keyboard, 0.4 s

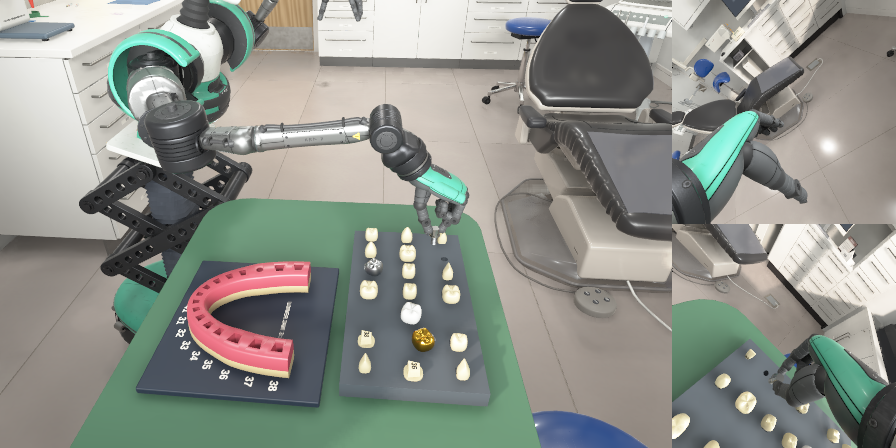R 175 483 726, 0 100 -1, 99 0 13, 3, tips 15 32 124, 16 56 125, 6 44 65, -9 41 57, -22 41 52. L 8 306 1631, 0 100 0, -99 0 11, 96, tips 15 12 123, 21 -106 124, 4 -106 125, -13 -107 122, -28 -104 102. Base. Camera 584, 0 55 84, 100 1 0

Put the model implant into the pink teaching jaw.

R> a51 r13 s10 q16 x3 middle 0 1 -1 ring -1 2 -2 little 0 1 -1
